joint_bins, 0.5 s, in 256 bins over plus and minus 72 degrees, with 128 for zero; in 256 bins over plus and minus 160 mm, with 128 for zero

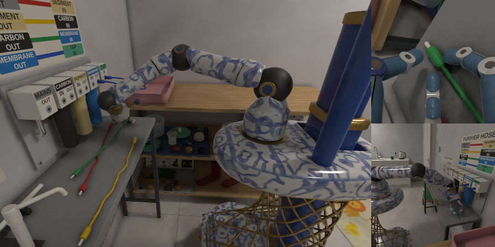R joints 33 77 53 72 72 -86 127, 644 -245 805, 7 -76 -64, -4 64 -76, 28, tips 0 -22 147, 19 11 146, -19 11 147. Torso joints 495. Base. Camera 297 602 1226, 5 -89 -46, -100 -6 1

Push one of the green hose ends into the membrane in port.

128 130 126 125 128 130 127 41 128 131 128 124 127 128 131 126 129 128 128 128 128
